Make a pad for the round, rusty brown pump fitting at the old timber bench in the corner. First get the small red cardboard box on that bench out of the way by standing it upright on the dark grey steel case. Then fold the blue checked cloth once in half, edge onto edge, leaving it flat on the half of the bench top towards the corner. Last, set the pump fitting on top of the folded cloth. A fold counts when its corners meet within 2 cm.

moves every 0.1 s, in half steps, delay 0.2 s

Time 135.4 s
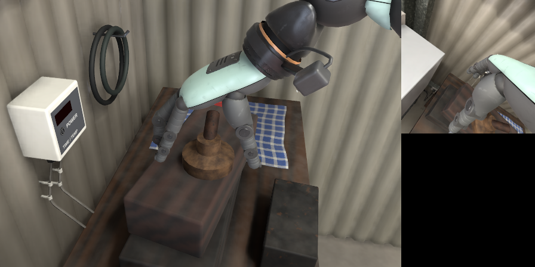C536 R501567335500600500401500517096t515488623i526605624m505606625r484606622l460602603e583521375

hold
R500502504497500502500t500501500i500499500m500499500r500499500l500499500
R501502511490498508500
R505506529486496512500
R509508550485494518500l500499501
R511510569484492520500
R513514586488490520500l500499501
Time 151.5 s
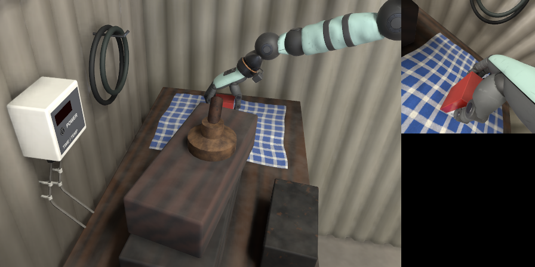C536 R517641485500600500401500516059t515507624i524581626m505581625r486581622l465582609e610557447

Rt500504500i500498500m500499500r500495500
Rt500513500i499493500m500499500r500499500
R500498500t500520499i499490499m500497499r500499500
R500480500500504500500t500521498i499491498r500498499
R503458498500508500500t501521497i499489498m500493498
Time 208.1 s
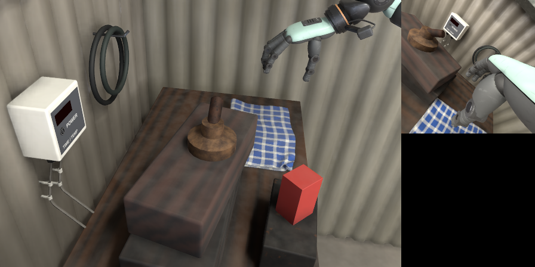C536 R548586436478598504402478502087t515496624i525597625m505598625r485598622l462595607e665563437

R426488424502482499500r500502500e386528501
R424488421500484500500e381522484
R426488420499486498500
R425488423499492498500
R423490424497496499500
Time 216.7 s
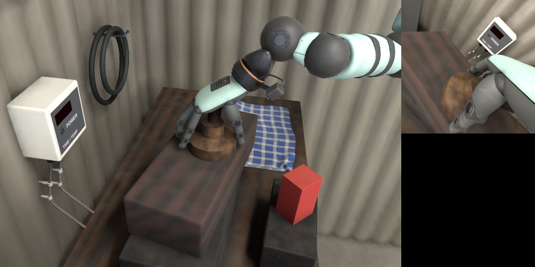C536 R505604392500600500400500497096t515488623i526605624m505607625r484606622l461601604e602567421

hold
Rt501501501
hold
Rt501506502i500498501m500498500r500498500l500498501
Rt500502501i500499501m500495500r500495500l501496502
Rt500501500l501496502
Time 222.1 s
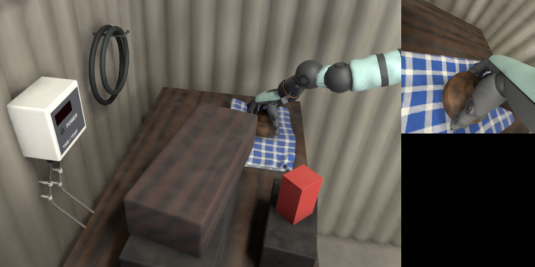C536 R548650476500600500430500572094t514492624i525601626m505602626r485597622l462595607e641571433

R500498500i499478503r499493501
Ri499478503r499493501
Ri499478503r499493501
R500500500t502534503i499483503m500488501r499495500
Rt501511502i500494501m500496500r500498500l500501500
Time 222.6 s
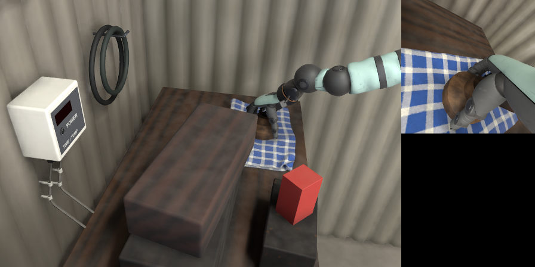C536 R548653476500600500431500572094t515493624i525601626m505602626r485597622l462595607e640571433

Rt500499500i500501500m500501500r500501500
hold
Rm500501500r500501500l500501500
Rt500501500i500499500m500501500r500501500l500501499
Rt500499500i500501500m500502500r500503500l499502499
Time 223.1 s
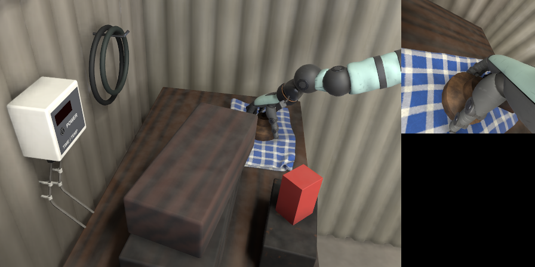C536 R548653476500600500431500573096t515489623i526603625m505603626r485598622l462595607e640571433

Rt499499500
hold
hold
R502498499i500501499
R502482499
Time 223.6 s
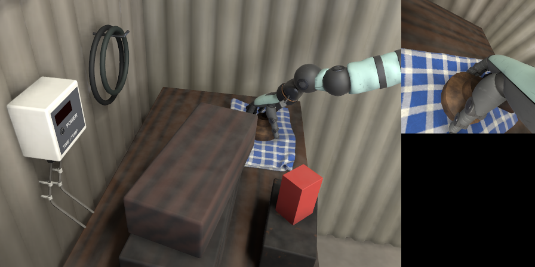C536 R548652476500600500431500572096t515488623i526604625m505605626r484601622l461597606e640571433

R502464499
R502452499501496502500i500503499
R500442500504492503500r500503500l500502499
R500426500506488506500t501500500m500501500r500505500l499504498
R502408499508484510500l499505497
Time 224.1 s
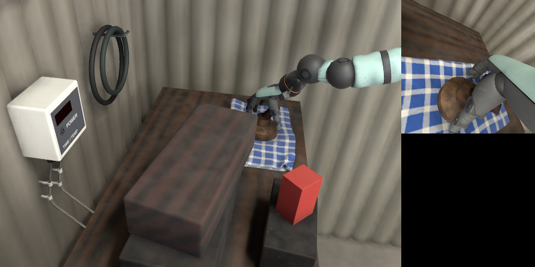C536 R548644476499600501430499571096t514488623i526602626m505605626r484601622l461597606e643570432

R503402498511486512500
R502408499511490512500
R502430499509494511500
R500454500507496508500
R499478498
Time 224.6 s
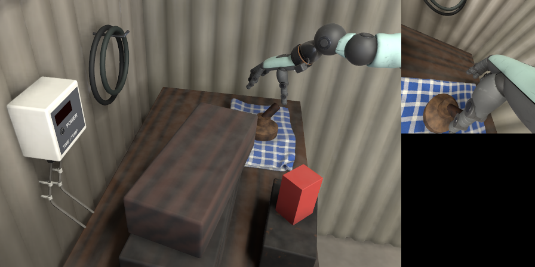C536 R548619476489599509423486562096t515488623i526604625m505606626r484606622l461599605e652568430

R499494498501500502500
hold
hold
hold
hold
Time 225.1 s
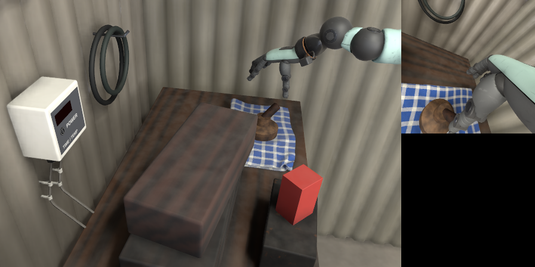C536 R548615476486598511422482561096t515488623i526604625m505606626r484606622l461599605e655567430

hold
hold
hold
hold
hold
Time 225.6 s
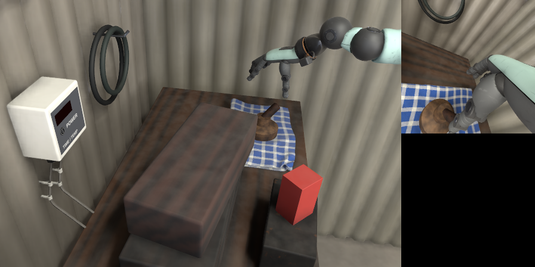C536 R548615476486598511422482561096t515488623i526604625m505606626r484606622l461599605e655567430

hold
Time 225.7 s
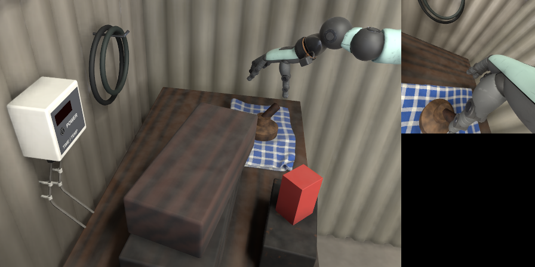C536 R548615476486598511422482561096t515488623i526604625m505606626r484606622l461599605e655567430

hold
hold
hold
hold
hold
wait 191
done
